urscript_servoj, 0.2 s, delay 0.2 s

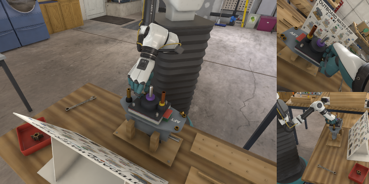R joints 7 8 109 -16 -88 40, 444 -336 194, 0 0 -100, 74 -67 0, 8, tips 17 31 106, 18 63 108, 6 43 73, -10 40 65, -22 39 58. Torso joints 450. Base. Camera 891 -458 562, -77 18 -61, 21 98 1
servoj([0.1211, 0.1404, 1.9055, -0.2876, -1.5320, 0.6897])
rq_move(235)
set_thumb([0.017, 0.031, 0.106])
set_index([0.018, 0.063, 0.108])
set_middle([0.006, 0.043, 0.073])
set_ring([-0.010, 0.040, 0.065])
set_little([-0.022, 0.039, 0.058])
set_torso([0.450])
set_base([0.000, 0.000, 0.0000])

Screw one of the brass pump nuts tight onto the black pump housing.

servoj([0.1176, 0.1446, 1.9060, -0.2814, -1.5254, 0.6865])
rq_move(248)
set_thumb([0.018, 0.036, 0.106])
set_index([0.019, 0.058, 0.108])
set_middle([0.006, 0.044, 0.073])
set_ring([-0.010, 0.040, 0.066])
set_little([-0.021, 0.039, 0.059])
set_base([0.000, 0.000, -0.0001])
